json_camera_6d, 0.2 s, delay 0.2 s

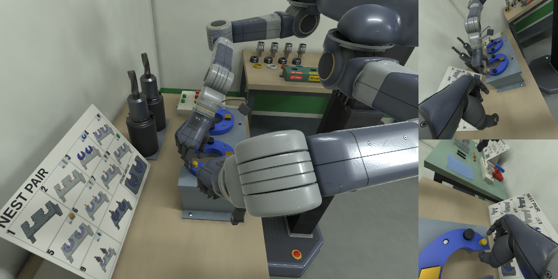R -44 60 679, -10 77 63, -54 49 -69, 25, tips 16 19 124, 15 75 125, 6 44 73, -10 40 64, -21 39 58. L 35 117 433, -3 77 64, 29 62 -73, 34, tips 15 -13 124, 15 -80 125, 6 -44 74, -10 -40 66, -21 -39 59. Base. Camera 656, 3 -77 -64
{"right": {"position": [-0.044, 0.060, 0.679], "rotation": [0.839, 0.402, -0.366, -0.535, 0.492, -0.687], "gripper": 0.025, "thumb": [0.016, 0.019, 0.124], "index": [0.015, 0.075, 0.125], "middle": [0.006, 0.044, 0.073], "ring": [-0.010, 0.040, 0.064], "little": [-0.021, 0.039, 0.058]}, "left": {"position": [0.035, 0.117, 0.433], "rotation": [0.955, -0.166, 0.245, 0.295, 0.620, -0.727], "gripper": 0.034, "thumb": [0.015, -0.013, 0.124], "index": [0.015, -0.080, 0.125], "middle": [0.006, -0.044, 0.074], "ring": [-0.010, -0.040, 0.066], "little": [-0.021, -0.039, 0.059]}, "base": [0.000, 0.000, 0.000]}

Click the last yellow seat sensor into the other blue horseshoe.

{"right": {"position": [-0.044, 0.053, 0.673], "rotation": [0.839, 0.402, -0.366, -0.535, 0.492, -0.687], "gripper": 0.025, "thumb": [0.015, 0.019, 0.124], "index": [0.015, 0.075, 0.125], "middle": [0.006, 0.044, 0.074], "ring": [-0.010, 0.040, 0.066], "little": [-0.021, 0.039, 0.060]}, "left": {"position": [0.035, 0.117, 0.433], "rotation": [0.955, -0.166, 0.245, 0.295, 0.620, -0.728], "gripper": 0.033, "thumb": [0.015, -0.013, 0.124], "index": [0.015, -0.080, 0.125], "middle": [0.007, -0.044, 0.074], "ring": [-0.010, -0.040, 0.065], "little": [-0.021, -0.039, 0.059]}, "base": [0.000, 0.000, 0.000]}
